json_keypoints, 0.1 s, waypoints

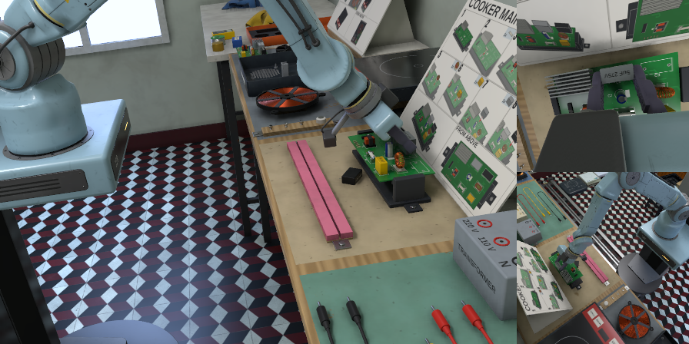R 697 -143 71, 65 -1 -76, 0 -100 1, 37. Camera 383 -993 469, 6 89 -45, 99 -12 -10
{"arm": {"points": [618.9, -141.9, 161.9, 697.3, -114.2, 70.8, 697.2, -171.0, 71.1]}}

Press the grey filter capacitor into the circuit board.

{"arm": {"points": [620.2, -145.9, 159.3, 698.1, -137.3, 67.9, 697.9, -157.3, 68.0]}}
